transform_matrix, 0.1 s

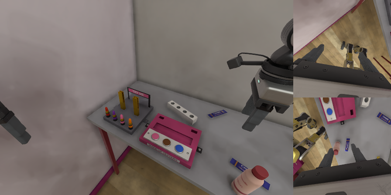R 320 -310 253, 0 0 -100, 79 -62 0, 56. L 320 310 253, 0 0 -100, 8 -100 0, 110. Base. Camera 126 -10 493, 79 -9 -60, -12 -99 0
right matrix: 0.617 0.787 0.001 0.320 0.787 -0.617 0.000 -0.310 0.000 0.001 -1.000 0.253; gripper: 0.056
left matrix: 0.997 0.083 0.000 0.320 0.083 -0.997 0.001 0.310 0.000 -0.001 -1.000 0.253; gripper: 0.110
base: 0.000 0.000 0.000

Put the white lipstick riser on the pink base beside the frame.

right matrix: 0.618 0.786 0.002 0.320 0.786 -0.618 -0.001 -0.310 0.000 0.003 -1.000 0.252
left matrix: 0.997 0.081 0.000 0.320 0.081 -0.997 0.001 0.310 0.000 -0.001 -1.000 0.253
base: -0.005 0.000 -0.011
